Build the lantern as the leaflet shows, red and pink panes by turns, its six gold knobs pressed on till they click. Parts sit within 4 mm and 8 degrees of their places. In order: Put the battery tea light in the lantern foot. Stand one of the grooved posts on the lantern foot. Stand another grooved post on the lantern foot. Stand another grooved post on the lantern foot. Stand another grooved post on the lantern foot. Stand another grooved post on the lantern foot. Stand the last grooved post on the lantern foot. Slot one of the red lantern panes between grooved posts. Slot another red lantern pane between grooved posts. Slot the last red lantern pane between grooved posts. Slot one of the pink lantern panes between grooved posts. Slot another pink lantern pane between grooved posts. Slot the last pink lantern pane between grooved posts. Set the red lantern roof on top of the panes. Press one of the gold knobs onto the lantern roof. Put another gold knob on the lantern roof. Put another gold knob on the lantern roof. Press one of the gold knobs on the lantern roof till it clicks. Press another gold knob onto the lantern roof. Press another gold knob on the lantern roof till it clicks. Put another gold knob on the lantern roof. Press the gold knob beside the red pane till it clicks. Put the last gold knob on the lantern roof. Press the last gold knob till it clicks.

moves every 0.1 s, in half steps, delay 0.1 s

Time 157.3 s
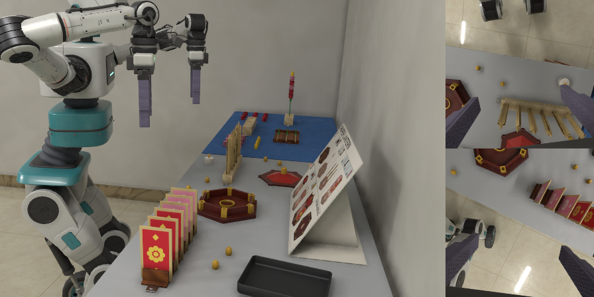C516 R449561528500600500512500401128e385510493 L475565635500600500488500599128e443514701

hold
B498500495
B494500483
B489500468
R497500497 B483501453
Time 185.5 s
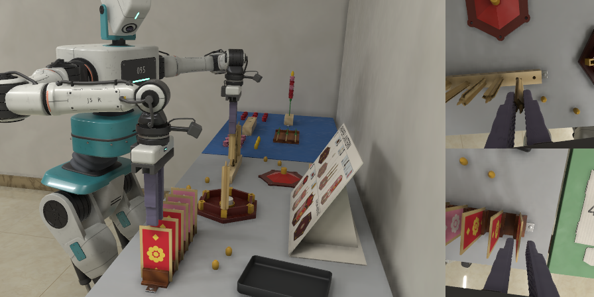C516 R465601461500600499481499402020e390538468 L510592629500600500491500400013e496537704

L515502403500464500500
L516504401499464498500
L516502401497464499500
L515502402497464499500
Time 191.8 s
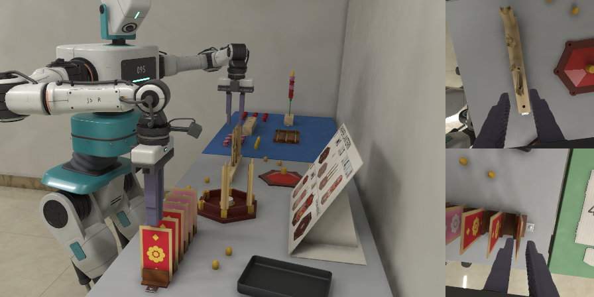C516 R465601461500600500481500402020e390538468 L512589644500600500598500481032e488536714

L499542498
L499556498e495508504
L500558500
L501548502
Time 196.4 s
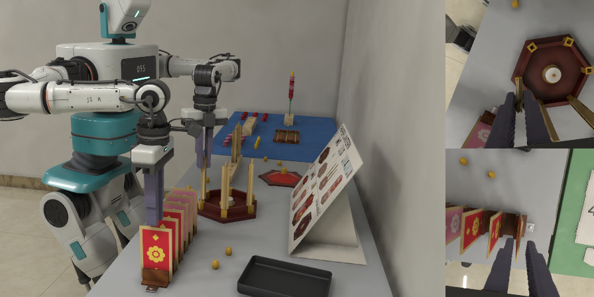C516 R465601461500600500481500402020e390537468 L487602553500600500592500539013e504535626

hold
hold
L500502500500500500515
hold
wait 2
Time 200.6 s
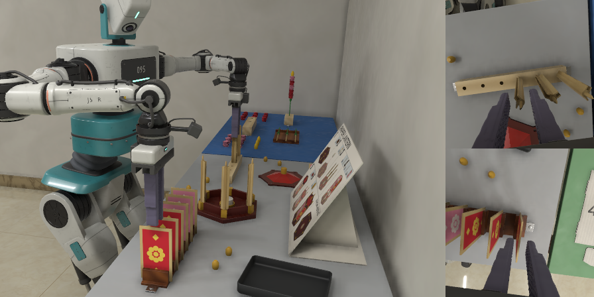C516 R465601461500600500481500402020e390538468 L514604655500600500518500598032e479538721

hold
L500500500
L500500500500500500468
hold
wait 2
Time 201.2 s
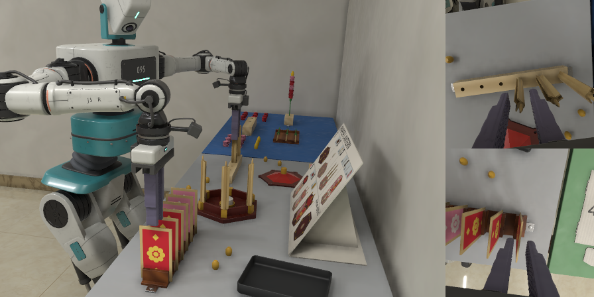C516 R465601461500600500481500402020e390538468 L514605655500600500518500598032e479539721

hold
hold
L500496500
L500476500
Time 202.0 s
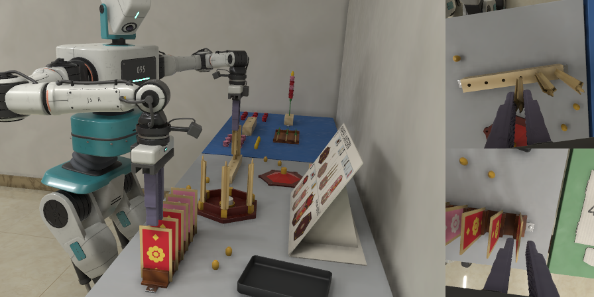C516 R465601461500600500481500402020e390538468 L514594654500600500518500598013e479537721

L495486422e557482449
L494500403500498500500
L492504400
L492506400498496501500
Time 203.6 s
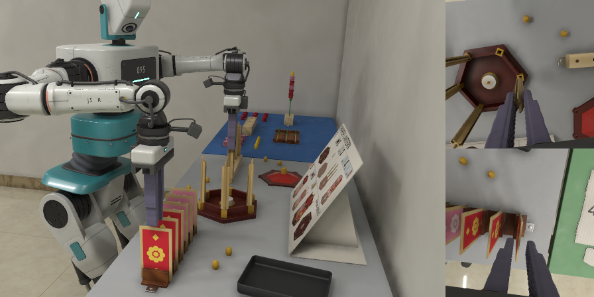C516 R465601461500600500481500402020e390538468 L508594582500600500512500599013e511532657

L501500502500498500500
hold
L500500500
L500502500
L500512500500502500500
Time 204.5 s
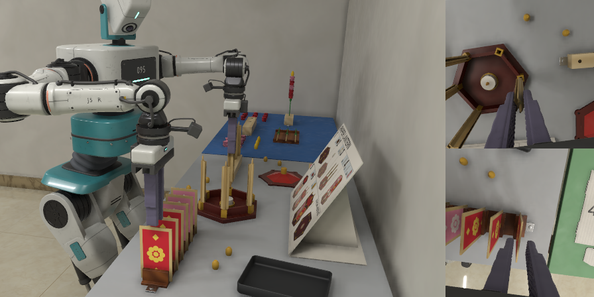C516 R465601461500600500481500402020e390538468 L508597582500600500512500599013e511534657

L502528499
L500516500
hold
L500502500
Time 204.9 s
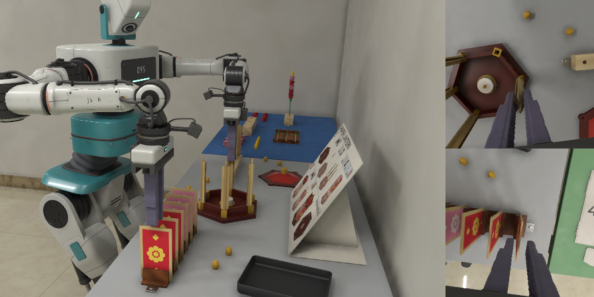C516 R465601461500600500481500402020e390538468 L508604582500600500512500599013e511537657

hold
L500502500500500500515
hold
hold
hold
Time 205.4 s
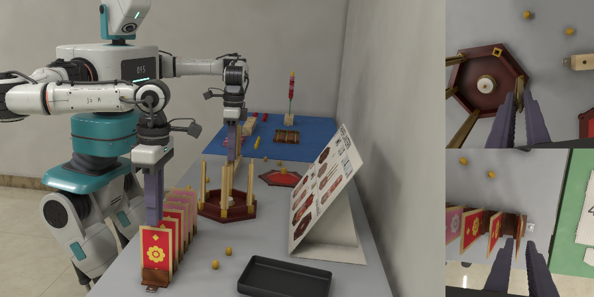C516 R465601461500600500481500402020e390538468 L508604582500600500512500599015e511537657

L500496500
L500472500
L500444500500502500500
L501420504500516500500
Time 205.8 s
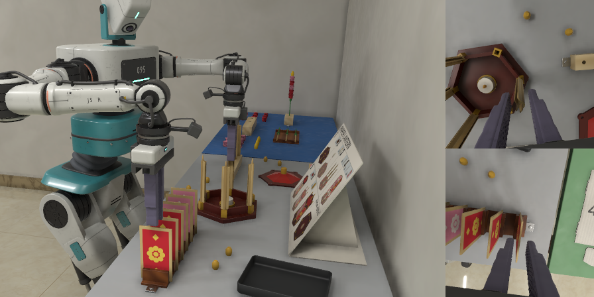C516 R465601461500600500481500402020e390538468 L508601582500600500512500599028e511536657

L501412514500532500504
L504440548500544500500
L507478581500550500500e494492576
L507500598501550502500e488502595
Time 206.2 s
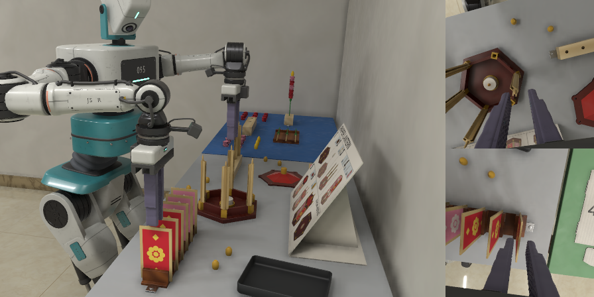C516 R465601461500600500481500402020e390538468 L509585587501600500533500594028e510529662

L508504602503550501500
L508506600502552499500
L508508600502552499500
L508508602503552501500
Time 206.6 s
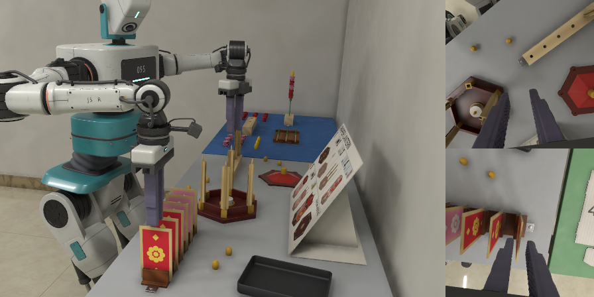C516 R465601461500600500481500402020e390538468 L511586609501600499566500575032e506531683

L508506600501552502500
L508506600501552502500
L508506600502552499500
L508506600502552499500
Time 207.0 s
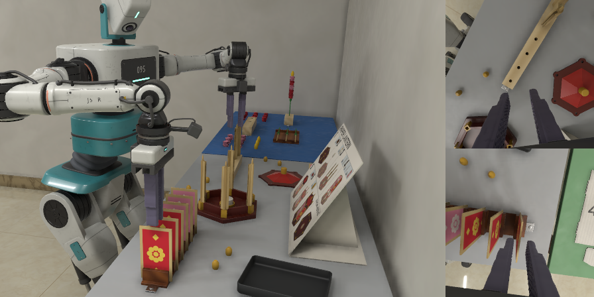C516 R465601461500600500481500402020e390538468 L513587631500600499590501544032e496535703

L509506600502552499500
L509506600502552499500
L507506598503550501500
L505506584503542501500
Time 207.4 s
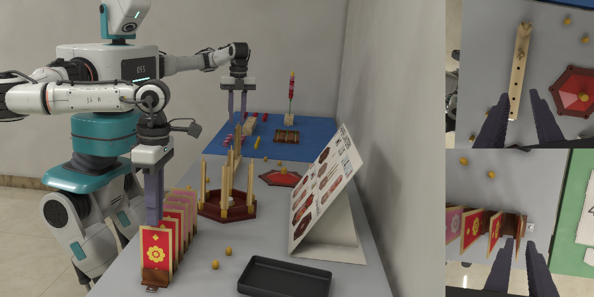C516 R465601461500600500481500402020e390538468 L515589653500600499600500506032e481537719

L505504562502532499500
L504502533500518500500
L502500510
hold
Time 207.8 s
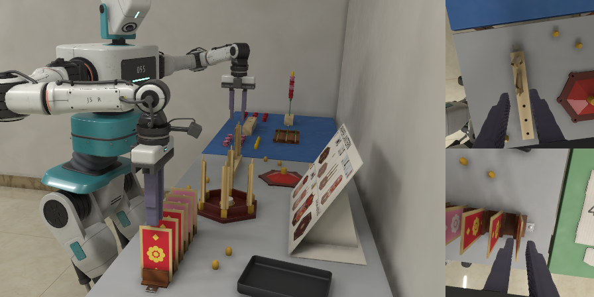C516 R465601461500600500481500402020e390538468 L515590667500600500599500483032e471537726

L499500498502500499500
hold
L500502500
L500518500
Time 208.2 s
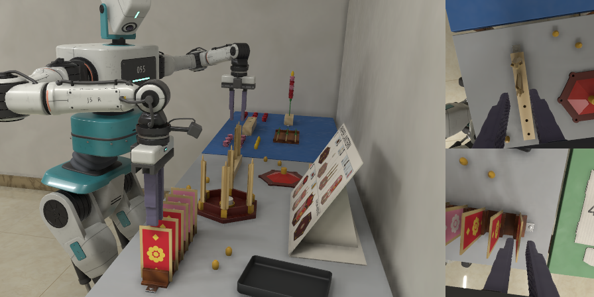C516 R465601461500600500481500402020e390538468 L515590667500600500598500482032e472537726

L500538500
L500554500500502500500
L500560500
L498550501
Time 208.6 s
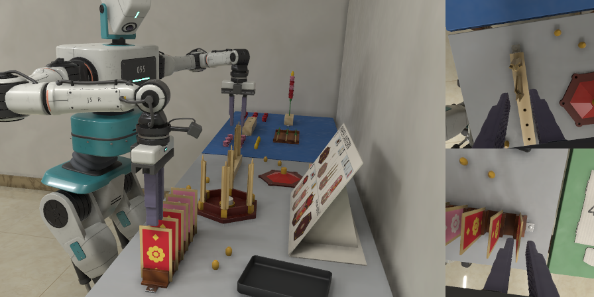C516 R465601461500600500481500402020e390538468 L516597667500600500598500481032e471538726

L498534501
L500518500
hold
hold
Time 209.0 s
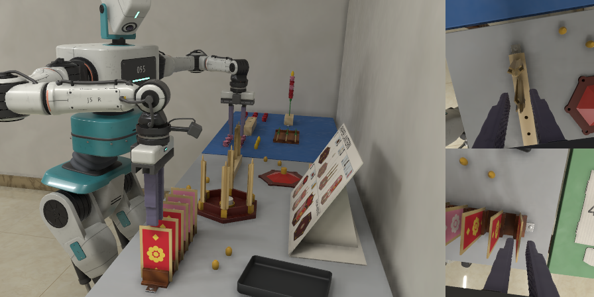C516 R465601461500600500481500402020e390538468 L515605667500600500598500481032e470539727

L500500500500500500468
hold
hold
hold
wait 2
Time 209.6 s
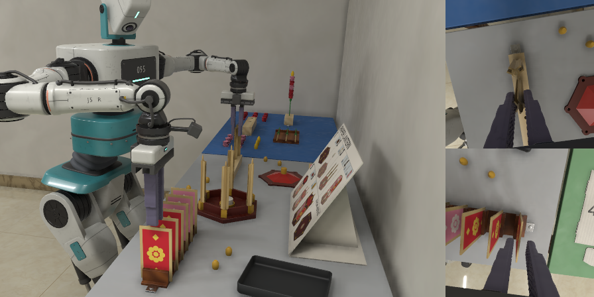C516 R465601461500600500481500402020e390538468 L515605667500600500598500481014e470539727

L500494500
L500474500
L499452498500498500500
L500438496500496500500
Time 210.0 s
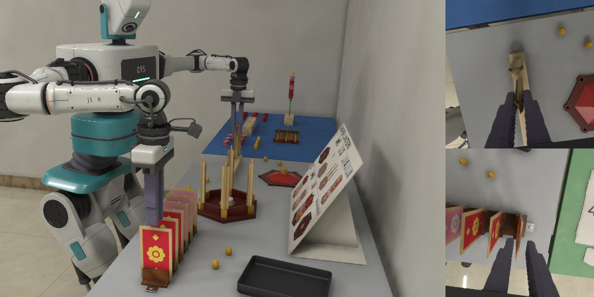C516 R465601461500600500481500402020e390538468 L515601667500600500598500481013e470539727

L501438487500492500500
L505460453500488500500
L509486419500484500500
L512500400501484502500
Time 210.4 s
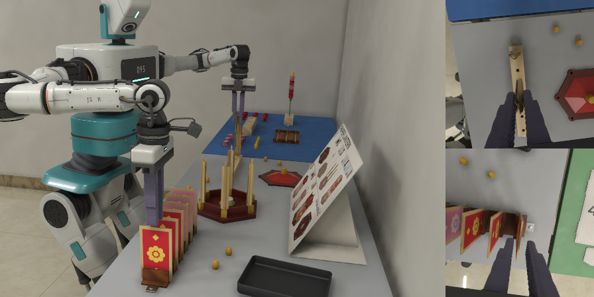C516 R465601461500600499481499402020e390538468 L516591660500600500599500488013e475538724

Re500502500 L511504397500484500500e575486434
L509506398500482500500e569482430
Re498498501 L511504399497482499500e561490426
L511504399497484499500e558496419
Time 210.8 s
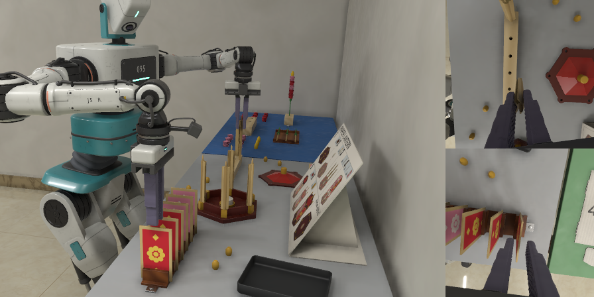C516 R465601461500600499481500402020e390538468 L518591640500600501600500500013e492536709

L511502397497484499500
L511504397497482499500
L511504399500482500500
L511504399500484500500
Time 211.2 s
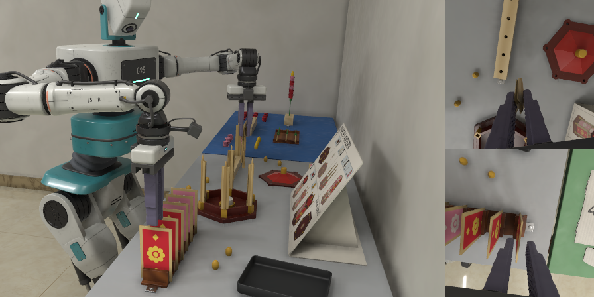C516 R465601461500600499481499402020e390538468 L521592615500600500599500515013e504536690

L511504397499484498500
L509504398497484499500
L509504399497482499500e512492405
L511504399499482498500
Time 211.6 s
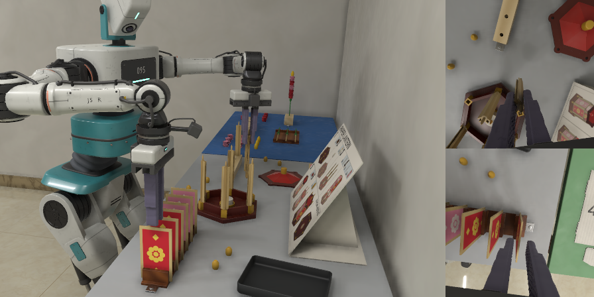C516 R465601461500600499481499402020e390538468 L522593595499600501597500525013e510536668

L512504400499484498500
L510504416497486499500
L507502437497490499500
L504500466
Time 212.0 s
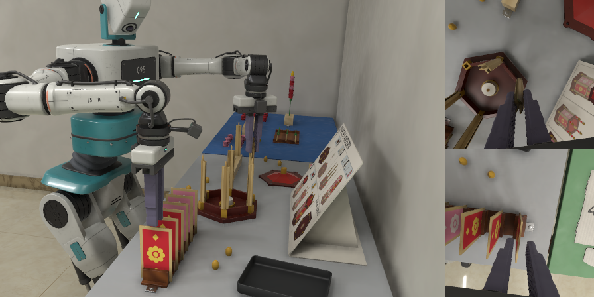C516 R465601461500600499481499402020e390538468 L524594573499600501592500538013e510535647

L503500490
hold
hold
hold
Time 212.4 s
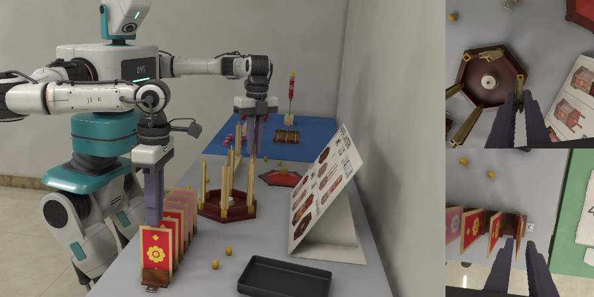C516 R465601461500600500481500402020e390538468 L525594570500600500592500539013e509535643

hold
L500512500
L500522500
L500530500
L500532500
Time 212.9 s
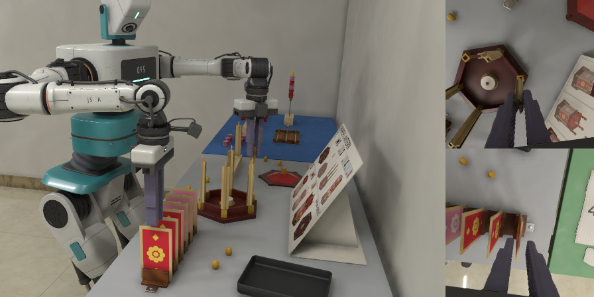C516 R465601461500600500481500402020e390538468 L525597570500600500592500539013e509536643

L500532500
L500528500
L500516500
hold
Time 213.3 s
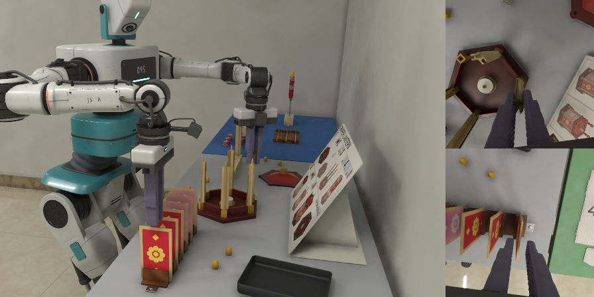C516 R465601461500600500481500402020e390538468 L525603570500600500592500539013e509540643

hold
L500502500500498500515
hold
hold
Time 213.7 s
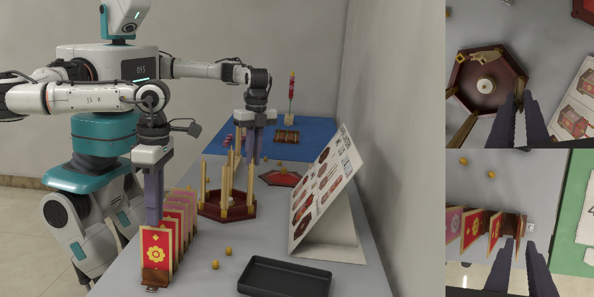C516 R465601461500600500481500402020e390538468 L525604570500600500592500540013e509540643

hold
hold
hold
hold
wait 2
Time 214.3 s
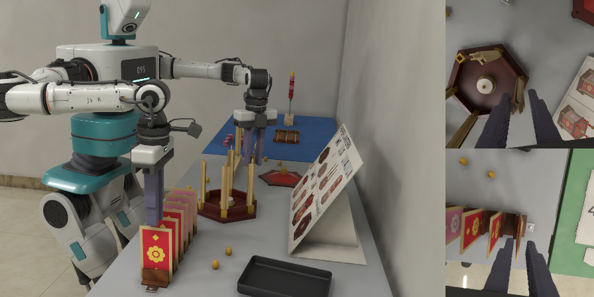C516 R465601461500600500481500402020e390538468 L525604570500600500592500540028e509540643

hold
L500484500
L500458500e499470498
L499430503500496500500
L499410507500488500500
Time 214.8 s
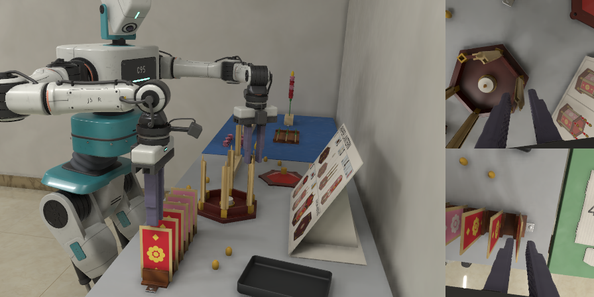C516 R465601461500600500481500402020e390538468 L525600570500600500592500540028e509537643

L499424530500482500504
L497460568500478500500
L495490595500476500500
L491502602501474502500
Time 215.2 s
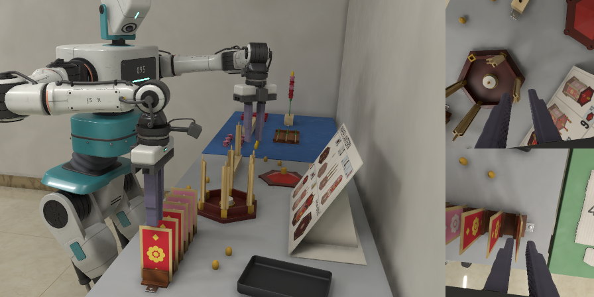C516 R465601461500600500481500402020e390538468 L524585577500600500586500551031e510530650

L491506602501474502500e495502597
L493506602501476502500
L494506604503476501500
L492506604503476501500
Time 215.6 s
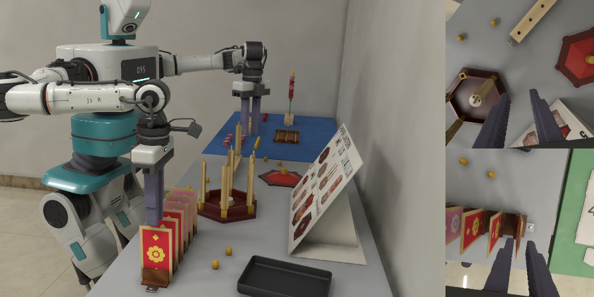C516 R465601461500600500481500402020e390538468 L523585600501600499575500566032e509532673

L491506602501476502500
L493506602501476502500
L493506602501474502500
L493504602500474500500e446502586
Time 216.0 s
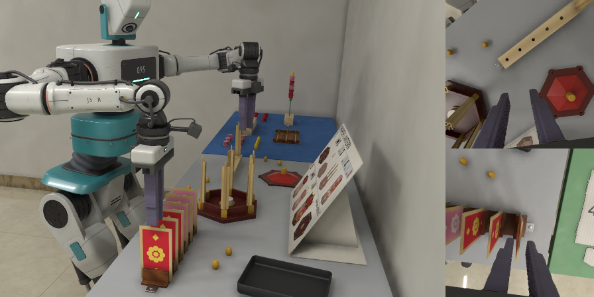C516 R465601461500600500481500402020e390538468 L522587622500600500561500579032e502534694

L493504602502476499500e440498582
L493504602503476501500
L493506602501476502500
L493504602501476502500
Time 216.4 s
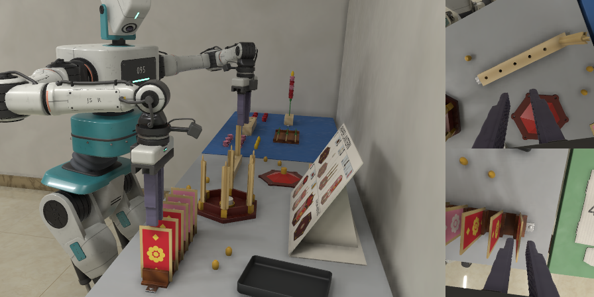C516 R465601461500600500481500402020e390538468 L520588645500600500545500589032e489535712

L494504604502476499500
L493504602502476499500
L493506591503478501500
L495504575501482502500
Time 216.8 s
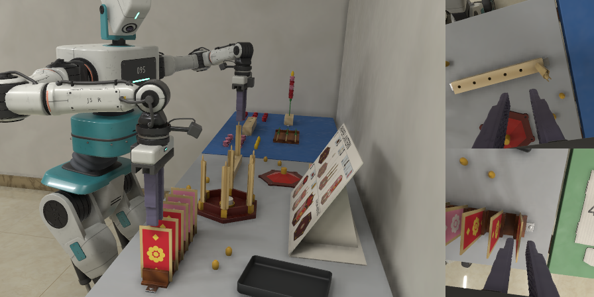C516 R465601461500600500481500402020e390538468 L519589667500600500528500596032e473537725

L497502551500488500500
L498500522502494499500
hold
hold
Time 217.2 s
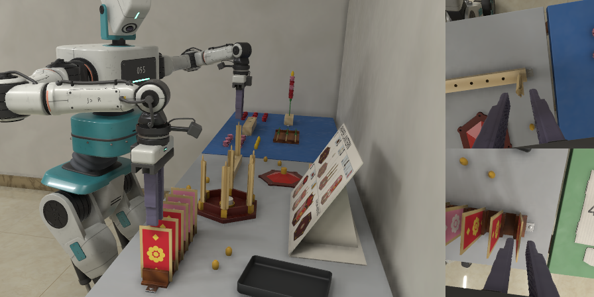C516 R465601461500600500481500402020e390538468 L518589679500600500518500598032e464538729

hold
L502520499
L502540499
L500554500
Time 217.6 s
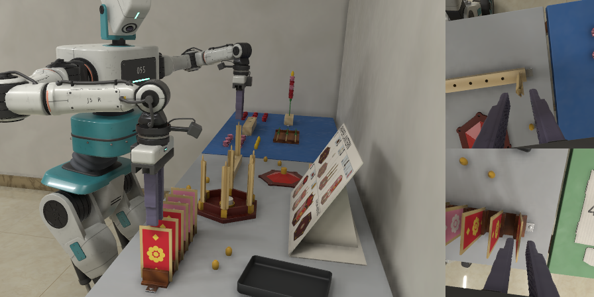C516 R465601461500600500481500402020e390538468 L518591678500600500518500598032e465538729

L500560500
L500550500
L500534500500500500468
L500518500
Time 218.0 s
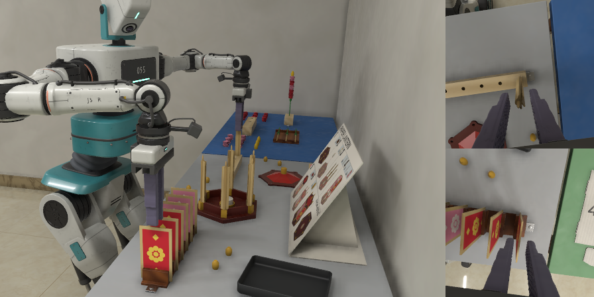C516 R465601461500600500481500402020e390538468 L518603678500600500518500598032e464539730

hold
hold
hold
hold
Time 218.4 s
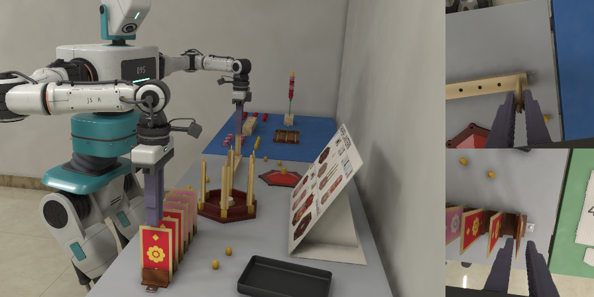C516 R465601461500600500481500402020e390538468 L518605678500600500518500598014e464539730

L500494500
L500472500
L499448496500502500500
L496440484500516500500
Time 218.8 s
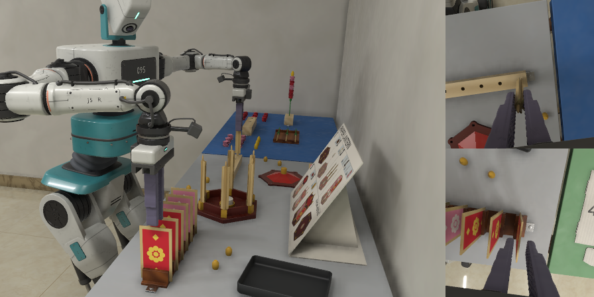C516 R465601461500600500481500402020e390538468 L518603678500600500518500598013e464538730

L491446467500532500500
L483466436500546500500
L476486406500554500500
L470496393501556502500e566492461
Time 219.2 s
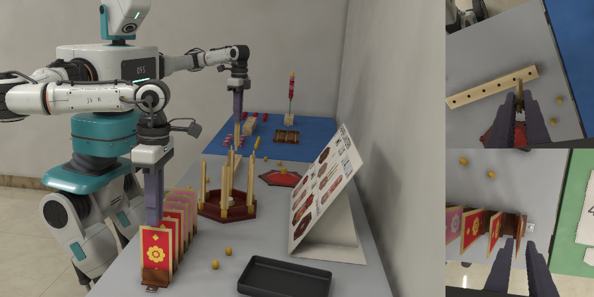C516 R465601461500600499481499402020e390538468 L515591668501600500544499590013e468538727

L470498393499558503500e569486451
L472500393498558501500
L470502393498556501500
L470504393498556501500
